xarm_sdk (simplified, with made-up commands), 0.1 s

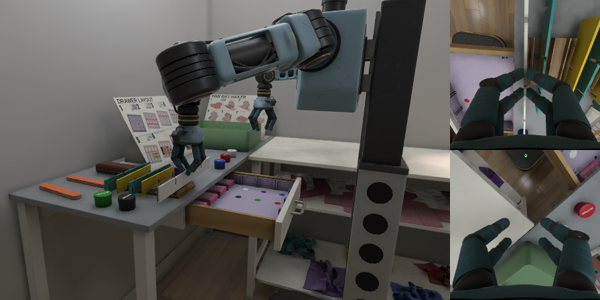R 342 -313 220, 0 0 -100, 66 75 0, 46, tips 19 -31 131, 19 32 131, -19 31 131, -19 -31 131. L 396 195 147, 1 0 -100, 99 14 1, 0, tips 19 7 129, 19 -6 130, -19 -6 130, -19 7 130. Base. Camera -50 875 384, 42 -88 -21, -90 -44 2
right.set_servo_cartesian([341.7, -312.9, 219.6, -179.9, 0.0, 138.5])
right.set_gripper_position(352)
right.move_thumb(18.6, -30.9, 131.2)
right.move_index(18.6, 31.6, 131.3)
right.move_middle(-18.6, 31.4, 131.2)
right.move_ring(-18.6, -31.3, 131.3)
left.set_servo_cartesian([395.9, 195.2, 147.1, 179.5, 0.1, 98.2])
left.set_gripper_position(0)
left.move_thumb(18.6, 6.9, 129.3)
left.move_index(18.6, -6.3, 130.1)
left.move_middle(-18.6, -6.5, 130.3)
left.move_ring(-18.6, 6.8, 130.3)
base.move(0.0, 0.0, 0.0)

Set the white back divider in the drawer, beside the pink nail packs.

right.set_servo_cartesian([341.5, -313.2, 219.6, -179.9, 0.0, 138.5])
right.move_thumb(18.6, -30.9, 131.0)
right.move_index(18.6, 31.7, 131.3)
right.move_middle(-18.6, 31.5, 131.1)
right.move_ring(-18.6, -31.5, 131.2)
left.set_servo_cartesian([393.9, 190.9, 184.7, 179.5, 0.1, 107.7])
left.move_thumb(18.6, -17.1, 114.3)
left.move_index(18.6, 30.0, 100.7)
left.move_middle(-18.6, 29.8, 100.8)
left.move_ring(-18.6, -30.3, 100.9)
base.move(0.1, 0.0, 0.0)
